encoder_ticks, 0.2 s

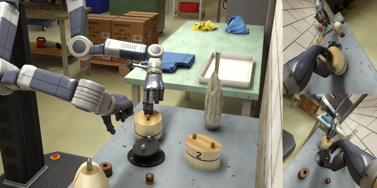R joints 58 46 -59 58 93 -94 -97, 472 -271 169, 2 31 -95, 6 95 31, 39, tips 15 20 125, 24 74 125, 7 74 125, -10 40 66, -21 39 59. L joints -44 27 62 68 31 -83 -94, 484 8 92, 8 -29 -95, -24 92 -30, 36, tips 14 -21 124, 26 -75 125, 5 -69 124, -10 -40 59, -21 -40 54. Torso joints 523. Base. Camera 844 -1123 659, -30 87 -39, 95 33 0
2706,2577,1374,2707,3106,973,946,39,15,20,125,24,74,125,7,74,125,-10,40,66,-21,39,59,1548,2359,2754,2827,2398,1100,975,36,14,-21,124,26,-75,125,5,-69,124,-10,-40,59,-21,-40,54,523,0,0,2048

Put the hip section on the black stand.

2706,2576,1374,2707,3106,973,946,38,15,20,125,24,73,126,6,73,125,-10,40,66,-21,39,60,1548,2359,2754,2828,2401,1098,974,21,15,-27,123,24,-69,124,6,-68,124,-10,-41,57,-21,-41,52,523,0,0,2048
